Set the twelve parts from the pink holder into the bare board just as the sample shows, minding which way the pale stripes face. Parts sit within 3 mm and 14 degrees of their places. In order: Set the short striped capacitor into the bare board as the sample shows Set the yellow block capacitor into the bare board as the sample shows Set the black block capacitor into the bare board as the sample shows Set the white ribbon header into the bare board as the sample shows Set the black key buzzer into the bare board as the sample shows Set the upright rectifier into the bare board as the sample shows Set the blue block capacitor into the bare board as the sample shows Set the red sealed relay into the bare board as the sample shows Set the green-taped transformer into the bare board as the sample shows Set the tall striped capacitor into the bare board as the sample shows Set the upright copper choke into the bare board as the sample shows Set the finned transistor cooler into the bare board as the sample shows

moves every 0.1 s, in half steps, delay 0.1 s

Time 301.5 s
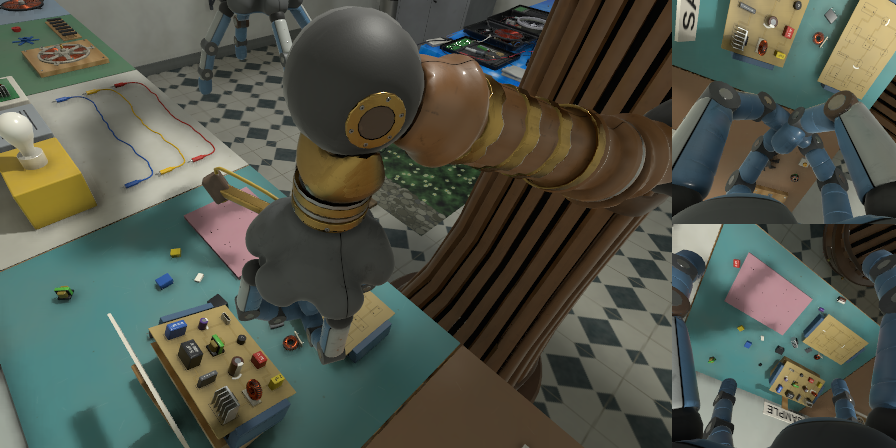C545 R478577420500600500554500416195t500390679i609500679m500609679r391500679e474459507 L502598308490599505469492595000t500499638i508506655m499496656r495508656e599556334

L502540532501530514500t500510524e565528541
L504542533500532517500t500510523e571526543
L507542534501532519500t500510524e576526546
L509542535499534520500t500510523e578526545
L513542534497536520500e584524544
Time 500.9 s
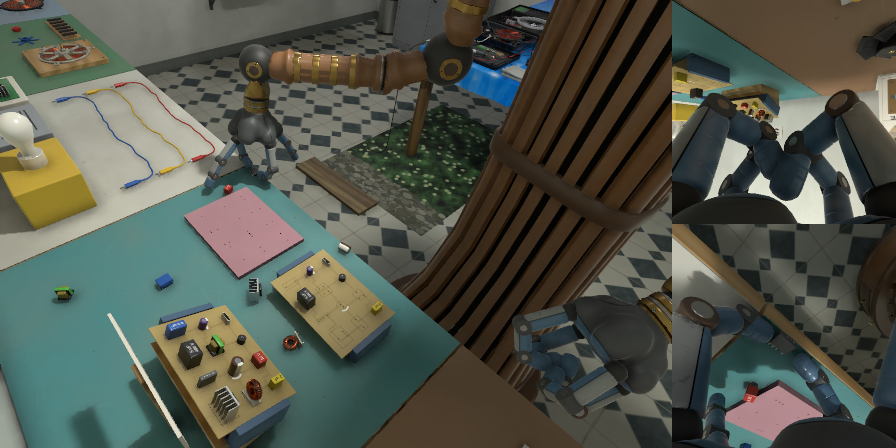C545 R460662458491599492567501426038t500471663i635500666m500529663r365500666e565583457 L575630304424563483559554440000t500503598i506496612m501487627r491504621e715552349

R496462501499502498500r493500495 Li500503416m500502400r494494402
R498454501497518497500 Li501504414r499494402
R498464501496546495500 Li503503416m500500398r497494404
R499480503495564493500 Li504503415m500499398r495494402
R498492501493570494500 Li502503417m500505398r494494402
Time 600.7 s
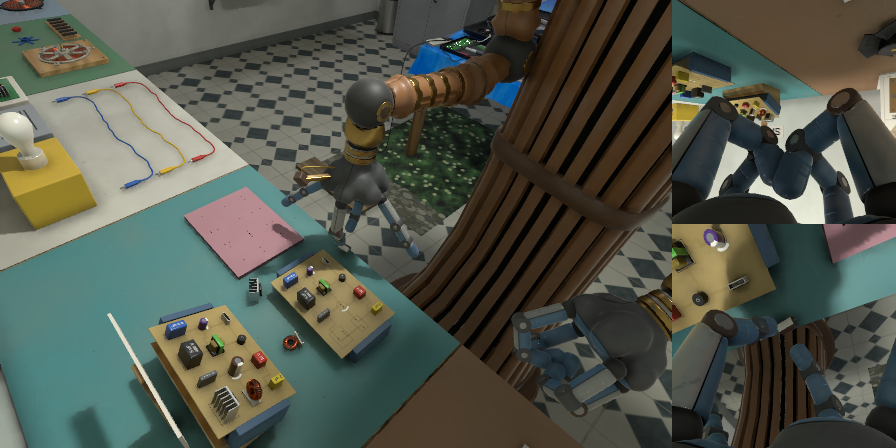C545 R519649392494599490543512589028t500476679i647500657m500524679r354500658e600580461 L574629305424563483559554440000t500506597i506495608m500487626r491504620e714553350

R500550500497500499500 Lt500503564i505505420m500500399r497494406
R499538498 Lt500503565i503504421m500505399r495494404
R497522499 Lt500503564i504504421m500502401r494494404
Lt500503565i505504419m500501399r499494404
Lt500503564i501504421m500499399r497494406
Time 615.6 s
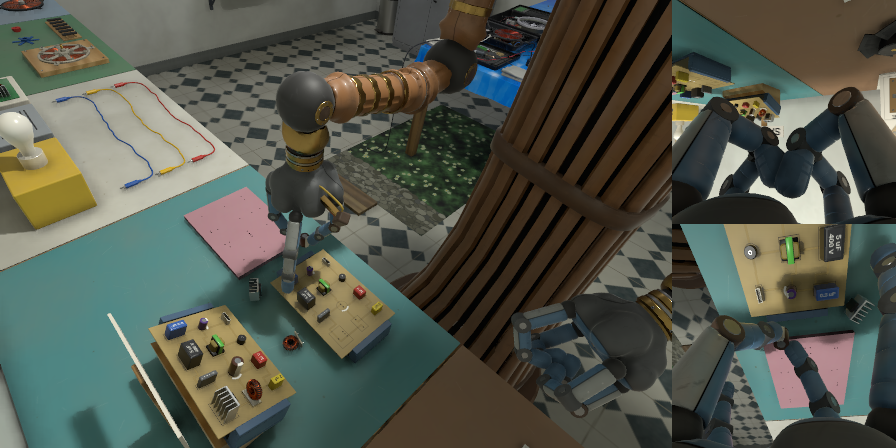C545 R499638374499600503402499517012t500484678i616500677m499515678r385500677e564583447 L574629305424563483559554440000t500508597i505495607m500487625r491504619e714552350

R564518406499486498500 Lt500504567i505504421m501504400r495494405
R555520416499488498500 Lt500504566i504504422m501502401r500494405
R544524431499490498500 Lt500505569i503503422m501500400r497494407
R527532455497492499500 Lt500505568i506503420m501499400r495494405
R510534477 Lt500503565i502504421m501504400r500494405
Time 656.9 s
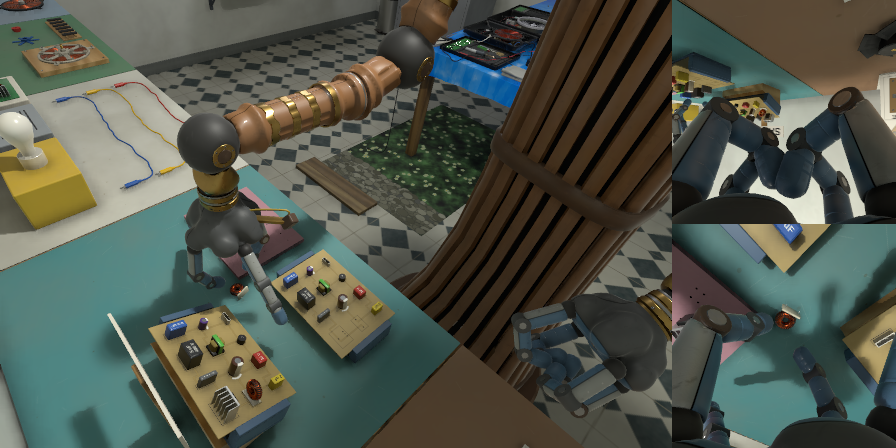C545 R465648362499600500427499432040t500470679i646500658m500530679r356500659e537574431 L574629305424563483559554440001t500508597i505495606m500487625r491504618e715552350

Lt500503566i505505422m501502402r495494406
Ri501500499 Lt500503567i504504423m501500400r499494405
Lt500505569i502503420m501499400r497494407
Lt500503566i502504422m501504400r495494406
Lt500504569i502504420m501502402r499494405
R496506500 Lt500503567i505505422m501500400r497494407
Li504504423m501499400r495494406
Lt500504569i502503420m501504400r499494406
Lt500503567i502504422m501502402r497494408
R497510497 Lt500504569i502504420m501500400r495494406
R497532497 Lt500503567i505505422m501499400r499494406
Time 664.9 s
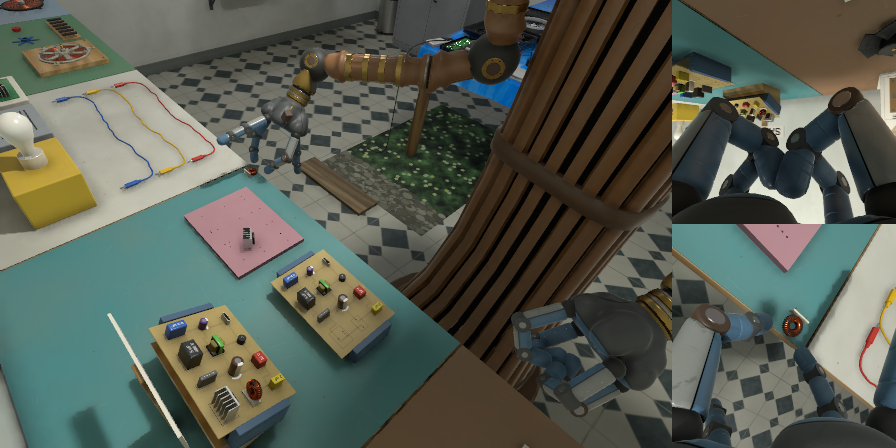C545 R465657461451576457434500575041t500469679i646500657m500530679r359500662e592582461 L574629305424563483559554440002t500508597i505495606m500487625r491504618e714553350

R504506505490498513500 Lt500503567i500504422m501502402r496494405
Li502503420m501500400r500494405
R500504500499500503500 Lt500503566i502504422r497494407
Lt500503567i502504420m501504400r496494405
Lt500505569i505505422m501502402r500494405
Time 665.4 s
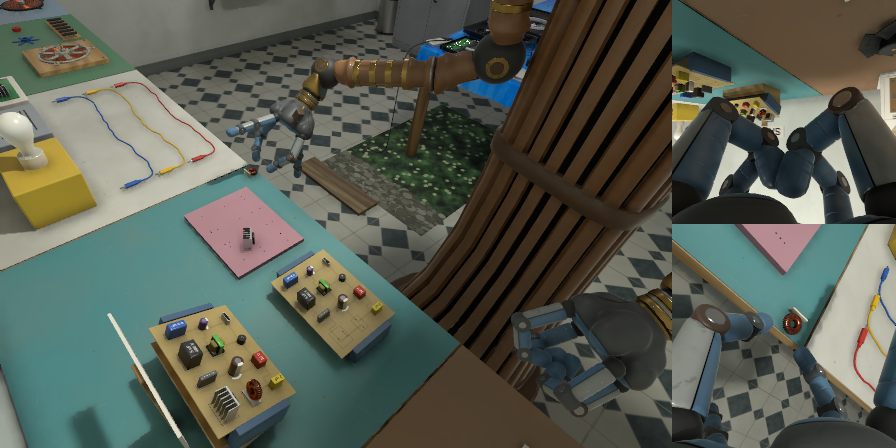C545 R466657462445567450433499574042t500469679i646500657m500530679r354500658e594581461 L574629305424563483559554440002t500509597i505496606m500487625r491504618e714553350

Lt500503567i503504423m501500400r498494407
Li505504421m501499400r496494405
Lt500503566i502505422m501504400r500494405
R500502500 Lt500503567i500504422m501502402r497494407
Lt500504569i502503420m501500400r496494405
Lt500503567i502504422m501499400r500494405
Li502504420m501504400r498494407
Lt500503566i505505422m501502402r496494405
R497508499496502506500 Lt500503567i503504423m501500400r500494405
R495512498489508517500 Lt500504569i505504421m501499400r497494407
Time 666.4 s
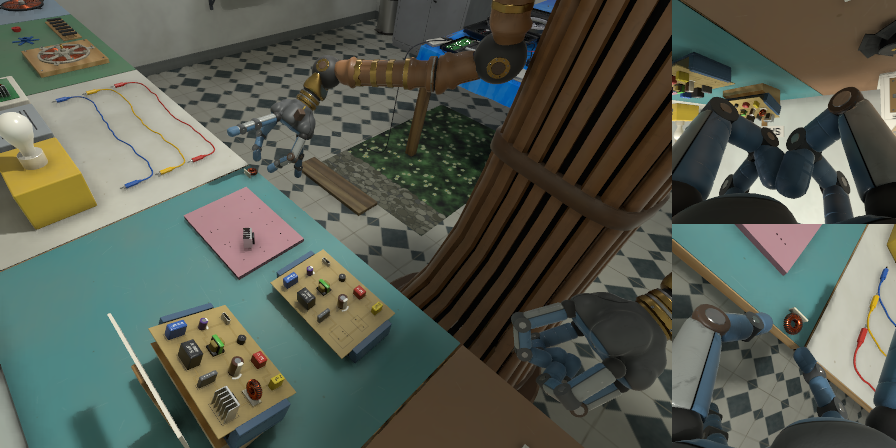C545 R467656462445567450433499574042t500469679i646500657m500530679r354500658e595581461 L574629305424563483559554440002t500508597i505495606m500487625r491504618e714553350

R494514496484512526500 Lt500503567i502505422m501504400r496494405
R496516495479514530500 Li500504422m501502402r500494405
R496516495476514533500 Lt500503566i502503420m501500400r497494407
R494518496477514535500 Lt500503567i502504422m501499400r496494405
R492518497477514535500 Lt500505569i502504420m501504400r500494405
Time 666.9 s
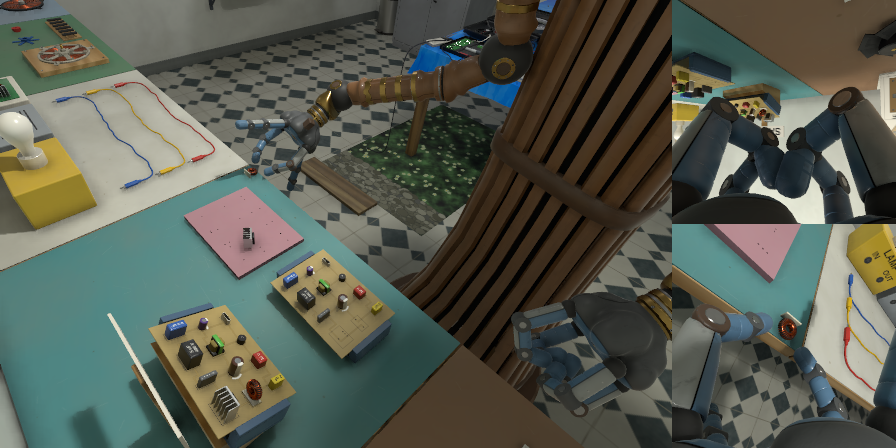C545 R466658461427544447440497580042t500469679i646500657m500530679r354500658e597581459 L574629305424563483559554440002t500509597i505496606m500487625r491504618e714553350

R491520495476512533500 Lt500503567i505505422m501502402r498494407
R491518495476510531500 Li503504423m501500400r496494405
R490516495477508530500 Lt500503566i505504421m501499400r500494405
R484514493483506524500 Lt500503567i502505422m501504400r497494407
R477510490492504512500 Lt500504569i500504422m501502402r496494405
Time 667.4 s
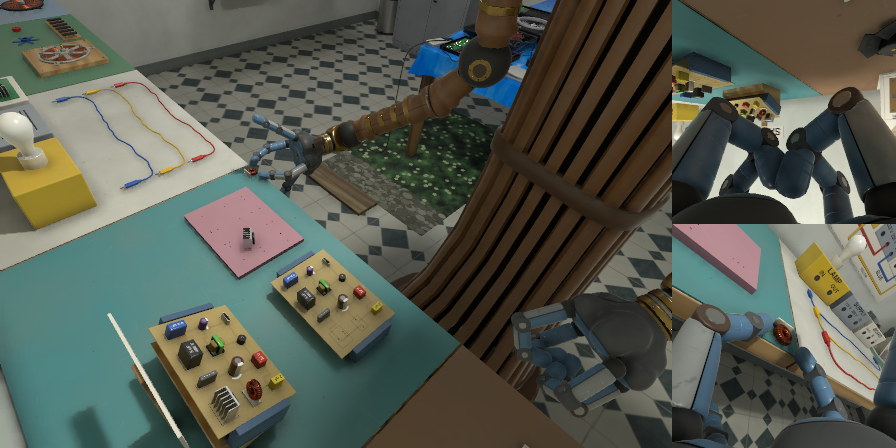C545 R463661460414507450450499587042t500469679i646500657m500530679r354500658e583583458 L574629305424563483559554440002t500508597i505495606m500487625r491504618e714553350

R478508487497500503500 Lt500503567i502503420m501500400r500494405
Li502504422m501499400r497494407
R495506498 Lt500503566i502504420m501504400r496494405
Lt500503567i505505422m501502402r500494405
Rt500499500 Lt500504569i503504423m501500400r498494407
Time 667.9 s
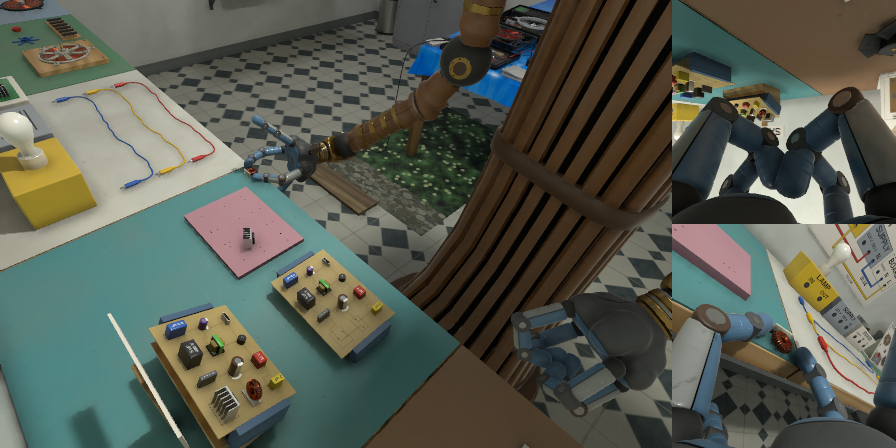C545 R460661458413500451451500587041t500470679i646500657m500531679r354500658e576583459 L574629305424563483559554440002t500508597i505495606m500487625r491504618e714553350

Rt500505500m500495500 Lt500503567i505504421m501499400r496494405
Li502505422m501504400r500494405
Rt500505500m500494500 Lt500503566i500504422m501502402r497494407
R498506501t500505500m500494500 Lt500503567i502503420m501500400r496494405
Rt500505500m500494500 Lt500505569i502504422m501499400r500494405
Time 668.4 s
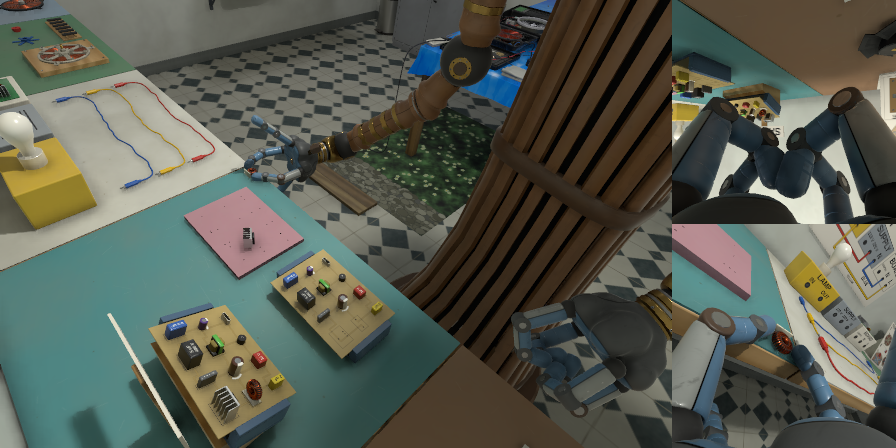C545 R460661458413500451451500587032t500474679i646500657m500525679r354500658e576583459 L574629305424563483559554440002t500509597i505495606m500487625r491504618e714553350

Rt500506500m500494500 Lt500503567i502504420m501504400r498494407
Rt500506499m500493499 Li505505422m501502402r496494405
Rt500503498m500495497r501500501 Lt500503566i503504423m501500400r500494405
Rt500506496i497500503m500490494r503500503 Lt500503567i505504421m501499400r497494407
Rt500509495i492500506m500486492r508500506 Lt500504569i502505422m501504400r496494405
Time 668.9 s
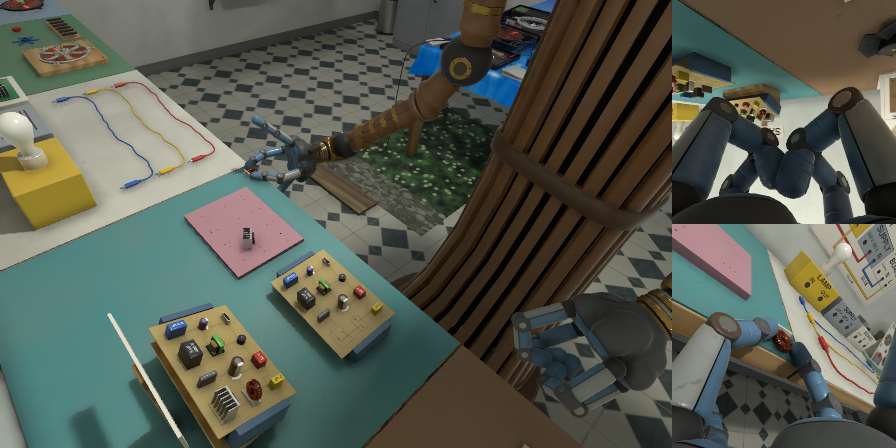C545 R460661458413500451451500587024t500477680i646500658m500521680r354500658e576583459 L574629305424563483559554440002t500508597i505495606m500487625r491504618e714553350

Rt500509495i492500507m500487493r509500507 Lt500503567i500504422m501502402r500494405
Ri492500506m500488494r508500506 Li502503420m501500400r497494407
Ri492500506r508500506 Lt500503566i502504422m501499400r496494405
Ri492500506r508500505 Lt500503567i502504420m501504400r500494405
Ri492500505r508500505 Lt500505569i505505422m501502402r498494407
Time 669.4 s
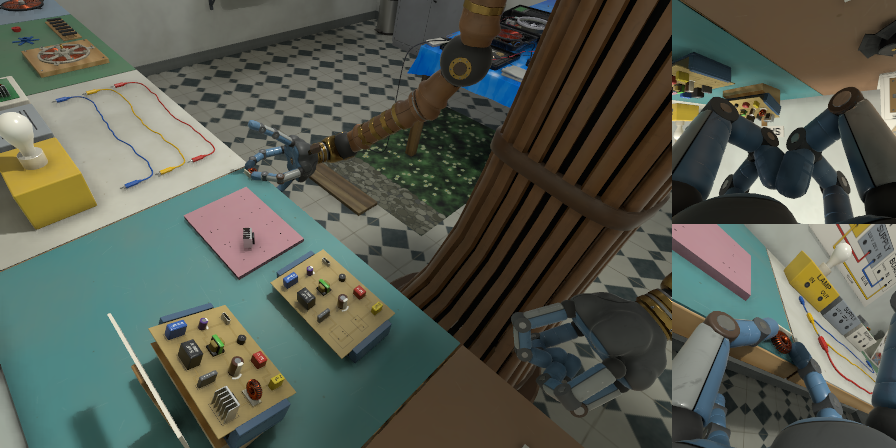C545 R460661458413500451451500587023t500478679i634500667m500521679r367500668e576583459 L574629305424563483559554440002t500508597i505495606m500487625r491504618e714553350

Ri493500505r508500505 Lt500503567i503504423m501500400r496494405
R498502501502496499500r508500505 Li505503421m501499400r500494405
R496496501501490497500i496500502r508500504 Lt500503566i504504422m501504400r497494407
R494488502502482495500i502500499 Lt500503567i503503423m501502402r496494405
R494480500506476493500t500506497i502500498m499492495r504500502 Lt500504569i505503421m501500400r500494405
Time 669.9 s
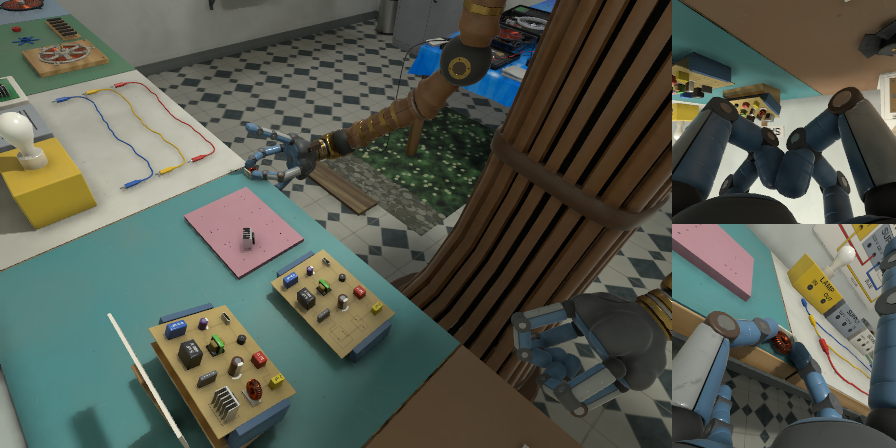C545 R460660458415502447447500585023t500478679i625500674m500521679r380500675e576583459 L574629305424563483559554440002t500509597i505495606m500487625r491504618e714553350

R497476497512478487500i499500500m499490495r504500502 Lt500503567i501504422m501499400r497494407
R498474490517482478500i498500501m500491495r502500501 Li502504420m501504400r496494405
R500472483521488472500t500503498i498500501m500494497r497500498 Lt500503566i505505422m501502402r500494405
R500470478526494468500t500504498i499500500m500493497r494500497 Lt500503567i503504423m501500400r498494407
R499472477528496468500i501500499m500494497r493500496 Lt500504569i505504421m501499400r496494405
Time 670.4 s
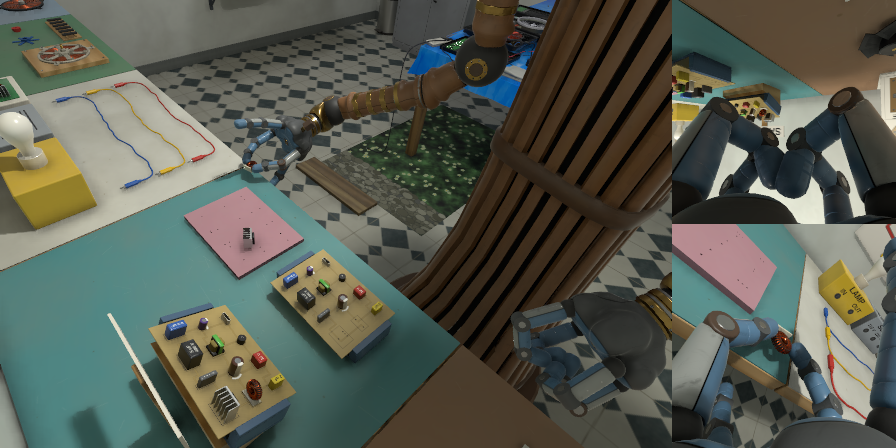C545 R460653455428526436433500575024t500477679i625500673m500521679r381500676e584583459 L574629305424563483559554440002t500508597i505495606m500487625r491504618e714552350

R499474475530498467500r494500497 Lt500503567i502505422m501504400r500494405
R499476475530500467500t500505498i501500499m501493497 Li500504422m501502402r497494407
R499480470530500467500t500506497i498500501m500491496r501500500 Lt500503566i502503420m501500400r496494405
R500482466529500465500t500507497i495500503m500490495r505500502 Lt500503567i502504422m501499400r500494405
R502484461529500465500t500508496i494500503m500489494r506500503 Lt500505569i502504420m501504400r498494407
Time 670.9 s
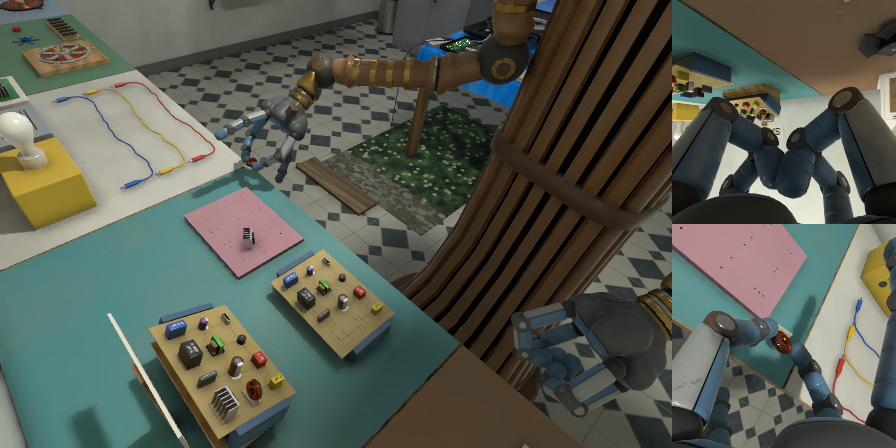C545 R461647448443564448432500574024t500478679i624500673m500521679r376500673e596581459 L574629305424563483559554440002t500509597i505496606m500487625r491504618e714553350

R502488456530500467500i494500503m500488494r505500503 Lt500503567i505505422m501502402r496494405
R503490452529500465500t500508496i495500502r504500502 Li503504423m501500400r500494405
R501492448531500464500r503500502 Lt500503566i505504421m501499400r497494407
R502496444531500464500i498500501r502500501 Lt500503567i502505422m501504400r496494405
R504496438531500464500 Lt500504569i500504422m501502402r500494405
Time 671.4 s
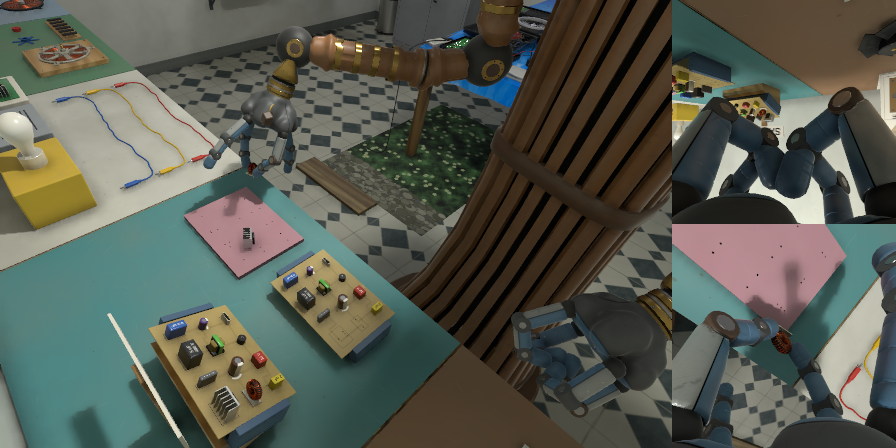C545 R463643436468590472433499574023t500478679i617500676m500521679r383500676e587582459 L574629305424563483559554440002t500508597i505495606m500487625r491504618e714553350

R509496434530498462500 Lt500503567i502503420m501500400r497494407
R515494428529498465500 Li502504422m501499400r496494405
R527490414529500469500 Lt500503566i502504420m501504400r500494405
R541490402525500477500 Lt500503567i505505422m501502402r498494407
R555492399517500489500 Lt500504569i503504423m501500400r496494405
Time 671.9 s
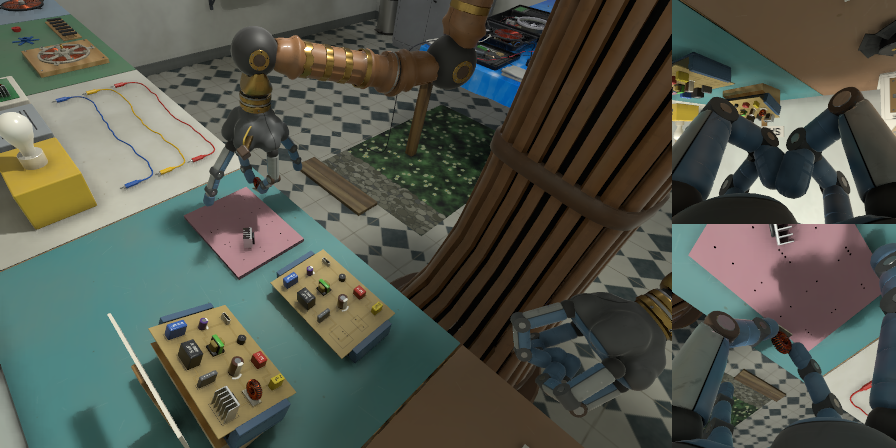C545 R470639417495600499433497574023t500478679i616500677m500521679r384500677e566583453 L574629305424563483559554440002t500508597i505495606m500487625r491504618e714552350

R566496399509500496500 Lt500503567i505503421m501499400r500494405
R570502400506498500500 Li504504422m501504400r497494407
R570504400507498502500 Lt500503566i503503423m501502402r496494405
R566506399507500502500 Lt500503567i505503421m501500400r500494405
R565506397507500502500 Lt500504569i501504422m501499400r497494407
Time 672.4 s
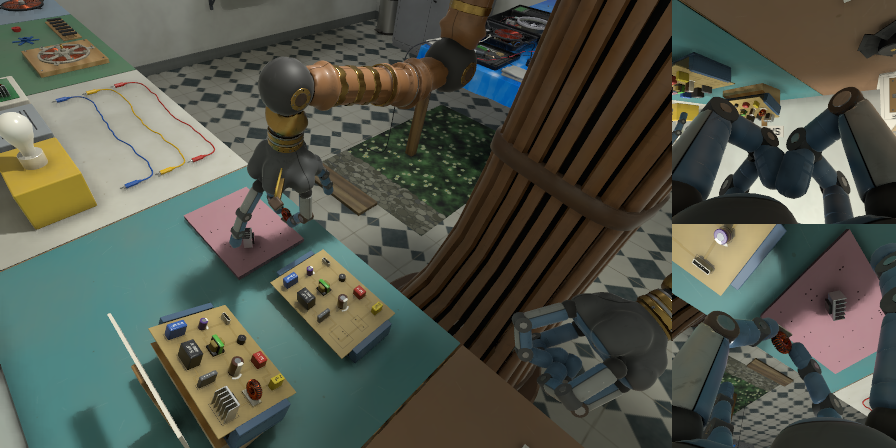C545 R489637390495599510433490574023t500478679i616500677m500521679r384500677e564583449 L574629305424563483559554440002t500509597i505496606m500487625r491504618e715552350

R566506399507498502500 Lt500503567i502504420m501504400r496494405
R567506401507498502500 Li505505422m501502402r500494405
R566506399507500502500 Lt500504569i503504423m501500400r498494407
R568508398507500502500 Lt500503567i505504421m501499400r496494405
R567512401505498502500 Lt500504569i502505422m501504400r500494405
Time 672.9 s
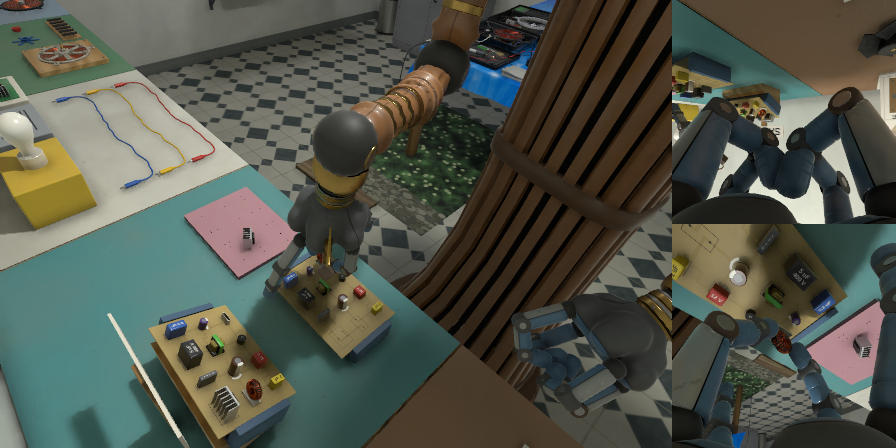C545 R508638362492598518434481573023t500478679i616500677m500521679r384500677e558581440 L574629305424563483559554440002t500508597i505495606m500487625r491504618e714552350

R561520409505498502500 Lt500503567i500504422m501502402r497494407
R551528422505500502500 Li502503420m501500400r496494405
R539534440 Lt500504569i504504422m501499400r500494405
R520538464499500498500 Lt500503567i503503423m501504400r498494407
R507536484 Lt500504569i505503421m501502402r496494405
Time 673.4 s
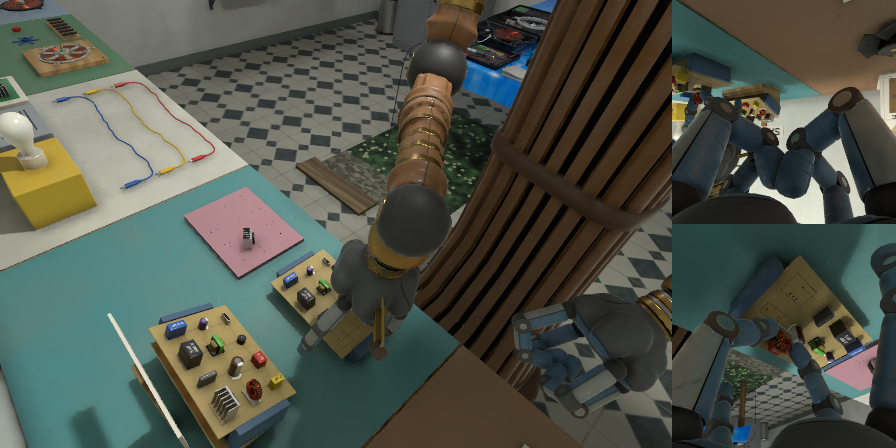C545 R523643341489596524435475571023t500478679i616500677m500521679r384500677e551576424 L574629305424563483559554440002t500508597i505495606m500487625r491504618e714552350

R498522494 Lt500503567i501504422m501500400r500494405
Li502504420m501499400r497494407
R497504499t500507496i499500500m500490495r501500500 Lt500504569i505505422m501504400r496494405
Rt500505498i500500499m500494497r500499500 Lt500503567i503504423m501502402r500494405
R497506499498498501500t500504499i505500498m500495498r495500498 Lt500504569i505504421m501500400r497494407
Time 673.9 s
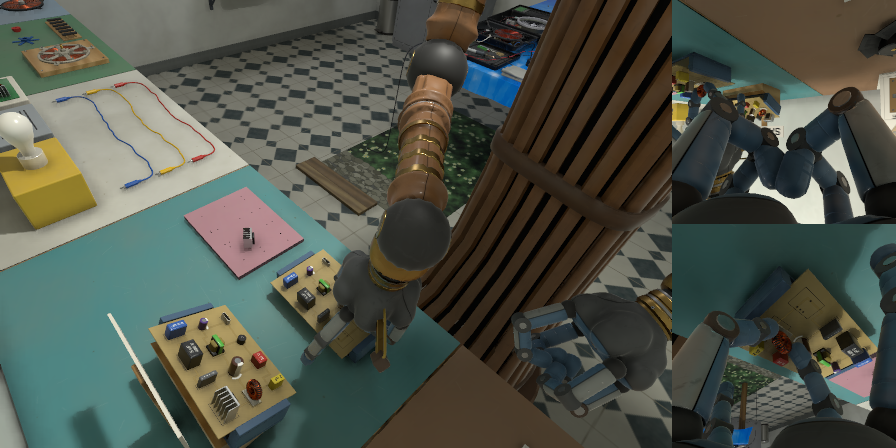C545 R524647340490597523434476571023t500478678i615500677m500521679r385500677e551576422 L574629305424563483559554440002t500508597i505495606m500487625r491504618e715552350

R498506501i509500496r492500496 Lt500503567i502505422r496494405
R500508500497498503500t500504498i509500496r492500496 Li500504422m501504400r500494405
R500510500i506500497m500494497r493500496 Lt500505569i502503420m501502402r497494407
R498510501 Lt500502566i504504422m501500400r496494405
Ri503500498r497500498 Lt500504569i503503423r500494405
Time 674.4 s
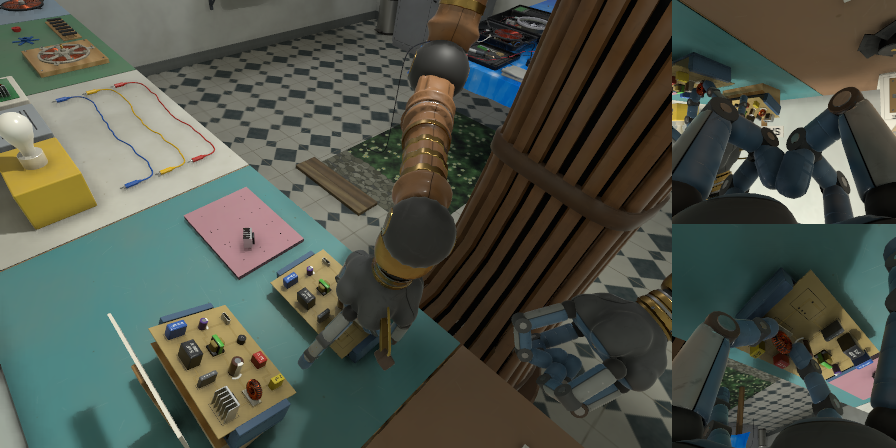C545 R524647340488597521434476571024t500478679i625500672m500522679r375500672e552576424 L574629305424563483559554440002t500509597i505495606m500487625r491504618e715552350

R497508497 Lt500503567i505503421m501504400r497494407
R497510497 Li501504422m501502402r496494405
R497510499 Lt500505569i502504420m501500400r500494405
R497510499 Lt500503567i505505422m501499400r497494407
Lt500504569i503504423m501504400r496494405
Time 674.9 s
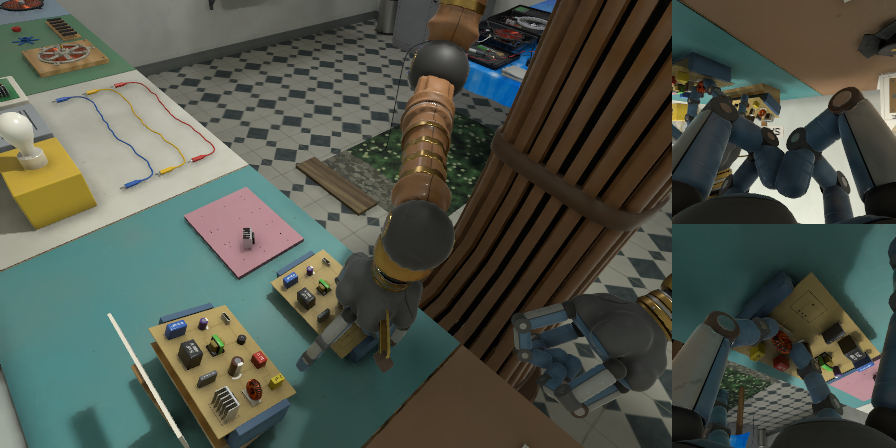C545 R524649340488597521434476571024t500478679i628500671m500521679r373500671e552576424 L574629305424563483559554440002t500509597i505495606m500487625r491504618e714552350

R497506499 Lt500503566i505504421m501502402r500494405
Lt500503567i502505422m501500400r497494407
Lt500504569i500504422r495494405
Lt500503567i502503420m501504400r500494405
Rt500502499m500496499 Lt500504569i504504422m501502402r497494407
Rt500501500m500499500 Lt500503566i503503423m501500400r495494405
Rt500499500m500501500 Lt500503567i505503421m501499400r500494405
Rt500498500m500501500 Lt500504569i501504422m501504400r497494407
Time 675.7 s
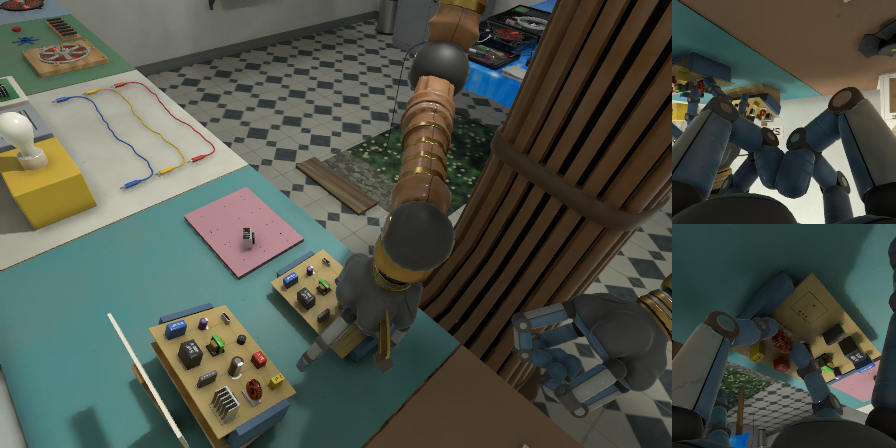C545 R524649340488597521434476571025t500477679i628500671m500522680r373500671e552576424 L574629305424563483559554440002t500509597i505496606m500487625r491504618e715552350

Rt500498499m500502499 Lt500503567i502504420m501502402r495494405
Rt500497499m500503499 Li505505422m501500400r500494405
Rt500497500i506500496m500505500r494500496 Lt500504569i503504423m501499400r497494407
Ri512500492m500504500r488500492 Lt500503567i505504421m501504400r495494405
Ri513500491r486500490 Lt500504569i502505422m501502402r500494405
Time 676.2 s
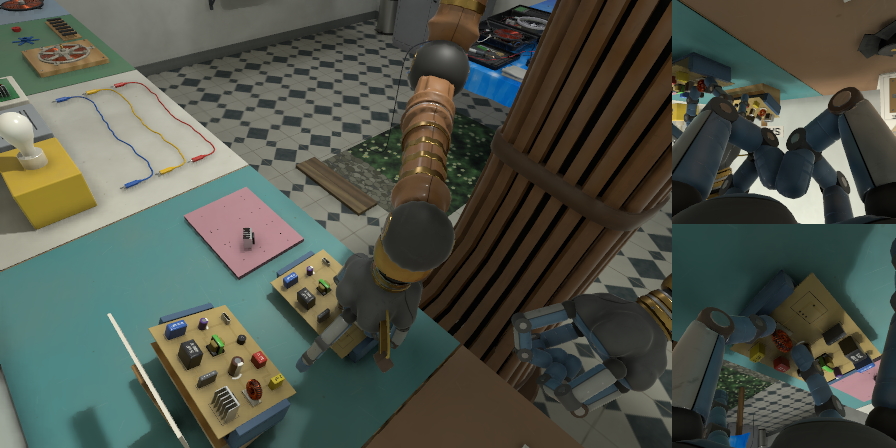C545 R524649340488597521434476571033t500473679i631500669m500526679r369500669e552576424 L574629305424563483559554440002t500509597i505495606m500487625r491504618e715552350

Ri511500492r490500493 Lt500503567i500504422m501500400r497494407
R497500499t500498500i507500494r493500495 Li502503420r495494405
R497484499r496500497 Lt500504569i504504422m501504400r500494405
R497472499t500499500r498500498 Lt500503567i503503423m501502402r497494407
R497472499i505500496 Lt500504569i505503421m501500400r495494405
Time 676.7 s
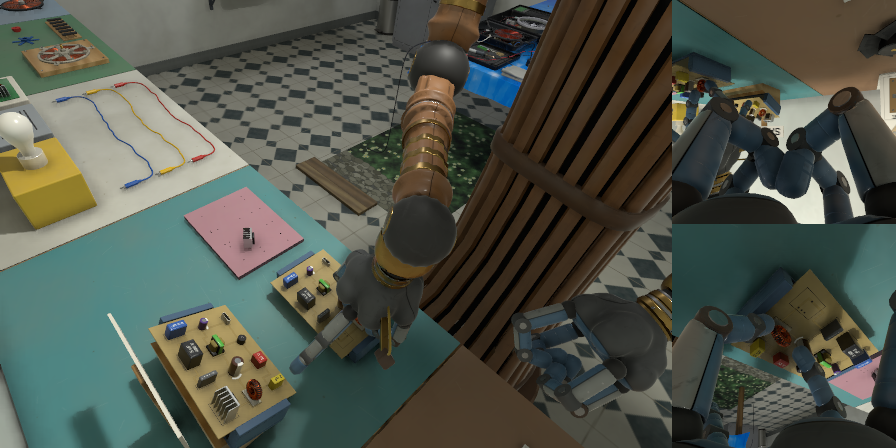C545 R524646340488597521434476571037t500472679i642500661m500528679r355500658e552576424 L574629305424563483559554440002t500509597i505495606m500487625r491504618e715552350

R496480500t500501500i505500496r499500499 Lt500503567i501504422r500494405
R496492500r496500497 Li502504420m501504401r497494407
Lt500504569i505505422m501502402r495494405
Rr498500498 Lt500503567i503504423m501500400r500494405
Lt500504569i505504421r497494407
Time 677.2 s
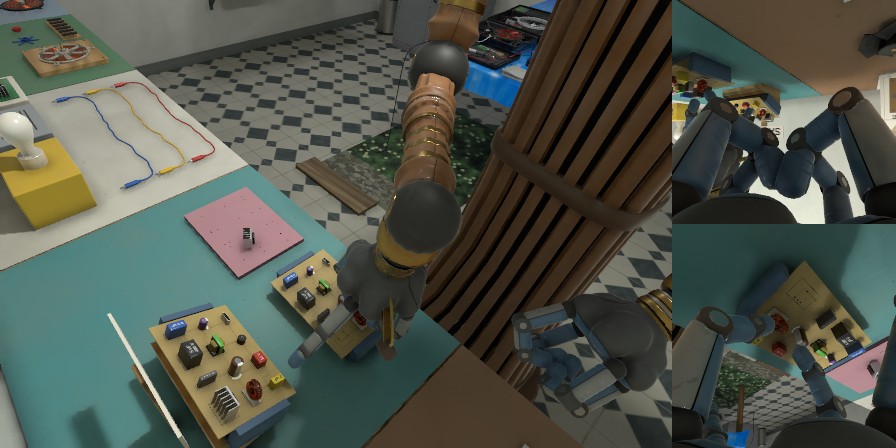C545 R524642341488597521434476571036t500473679i645500659m500528679r354500657e552576424 L574629305424563483559554440002t500509597i505495606m500487625r491504618e715552350

R493500503t500495500m500504500 Lt500503566i502505422m501504400r495494405
R478490515497504499500 Lt500503567i500504422m501502402r500494405
R461486532496510500500m500504500 Lt500504569i502503420m501500400r497494407
R441494551492516501500 Lt500503567i504504422r495494405
R425502566490522502500 Li503503423m501504400r500494405
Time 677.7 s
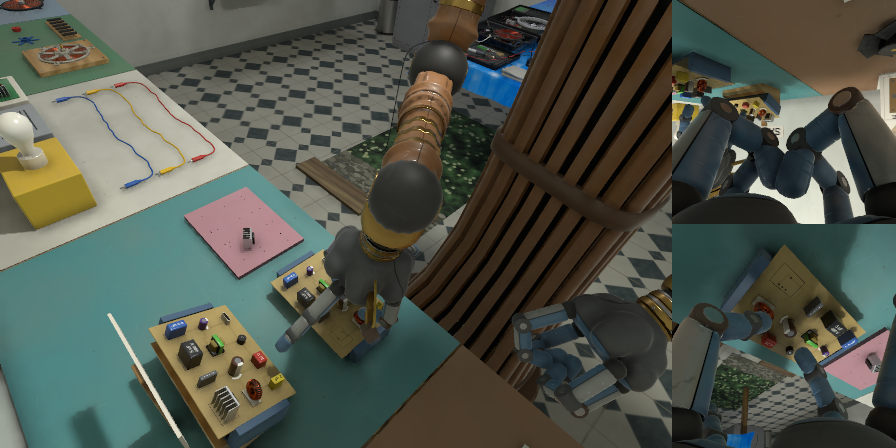C545 R518639346489598519438478575044t500468679i645500659m500532679r353500657e552578427 L574629305424563483559554440002t500509597i505495606m500487625r491504618e715552350

R417504573490524502500 Lt500504569i505503421m501502402r497494407
R414506572490522502500 Lt500503567i501504422m501500400r495494406
R414506572490522502500 Lt500504569i502504420m501499400r500494405
R416506571490524502500 Lt500503567i505505422m501504401r497494407
R417506573490524502500 Li503504423m501502402r495494406
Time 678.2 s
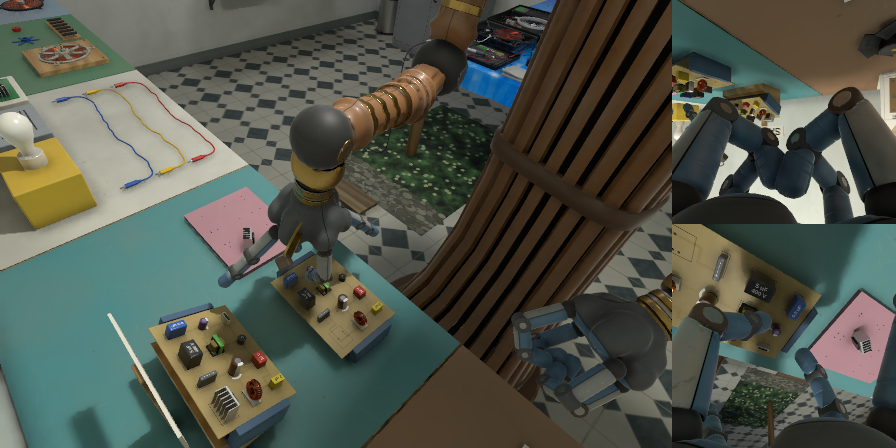C545 R496639366492599510456487589045t500468679i645500659m500532679r354500657e556581439 L574629305424563483559554440002t500509597i505495606m500487625r491504618e715552350

R416508571490522502500 Lt500504569i505504421m501500400r500494405
R418510571490522502500 Lt500502567i502505422r497494407
R425514566491520499500 Lt500504569i500504422m501504401r495494406
R436516555491518499500 Lt500503567i502503420m501502402r500494406
R447518545494516500500 Li504504422m501500400r497494407
